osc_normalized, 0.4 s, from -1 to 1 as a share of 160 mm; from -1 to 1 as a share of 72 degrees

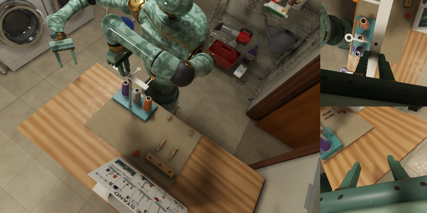R 537 -277 145, 29 77 -58, 94 -34 1, 63. L 418 59 329, -4 25 -97, 98 20 1, 23. Base. Camera 736 466 994, -42 -24 -88, -71 69 15

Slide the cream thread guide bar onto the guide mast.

[0.000, 0.000, 0.000, 0.000, 0.000, 0.000, -0.14, 0.000, -0.004, -0.058, 0.000, 0.000, 0.000, 0.76, 0.000, 0.000, 0.000]
